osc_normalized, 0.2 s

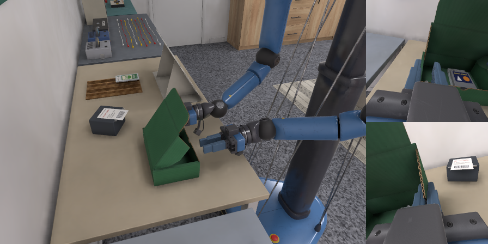R 551 -117 916, 100 -5 -4, -5 -100 -3, 7. L 456 98 930, 100 2 -8, 2 -100 -3, 25. Base. Camera 688 701 1492, -21 -78 -58, -96 26 -1

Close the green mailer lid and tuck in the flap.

[0.000, 0.000, 0.000, 0.000, 0.000, 0.000, 1.00, -0.015, 0.040, 0.124, 0.180, 0.133, -0.049, -0.03, 0.000, 0.000, 0.000]
